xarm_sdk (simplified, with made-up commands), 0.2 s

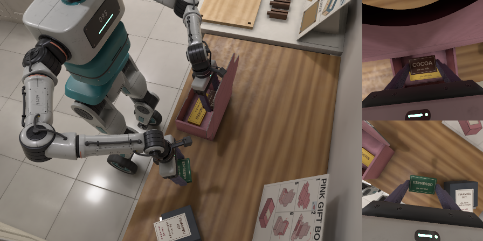R 544 -323 124, 19 10 -98, 46 -89 0, 88. L 545 0 117, 21 -1 -98, -3 -100 0, 88. Base. Camera 779 -613 1133, -27 41 -87, 92 39 -10
right.set_servo_cartesian([544.3, -323.1, 123.7, -179.9, -12.2, 27.3])
right.set_gripper_position(586)
left.set_servo_cartesian([545.3, 0.2, 116.7, 180.0, -11.9, -1.5])
left.set_gripper_position(587)
base.move(0.0, 0.0, 0.0)

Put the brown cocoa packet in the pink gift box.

right.set_servo_cartesian([544.3, -322.8, 123.9, -179.9, -12.2, 27.3])
right.set_gripper_position(555)
left.set_servo_cartesian([545.3, -3.4, 114.0, 179.7, -12.2, -2.0])
left.set_gripper_position(555)
base.move(0.1, 0.0, 0.0)
